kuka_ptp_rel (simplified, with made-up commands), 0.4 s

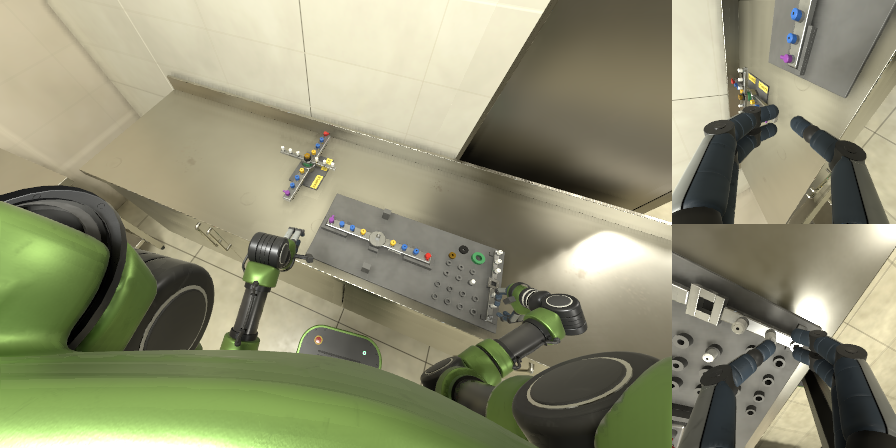R joints 49 -2 97 33 -83 106, 367 -486 81, -7 -6 -100, -91 -40 9, 17, tips 0 -18 146, 12 16 146, -12 16 146. L joints 0 -30 136 0 -96 0, 394 219 212, 77 0 -64, -64 0 -77, 13, tips 0 16 145, 12 -14 146, -12 -14 146. Torso joints 824. Base. Camera 94 15 941, 46 12 -88, 24 -97 0

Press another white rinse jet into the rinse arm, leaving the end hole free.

R: PTP_REL {A1 0.22, A2 0.41, A3 -3.42, A4 0.30, A5 2.35, A6 -1.80}
R: GRIP(16.8)
L: PTP_REL {A1 -0.47, A2 0.10, A3 0.01, A4 -0.16, A5 -0.14, A6 0.43}
L: GRIP(13.4)
SET_base({forward 0.1, left 0.0, turn_left 0.05})
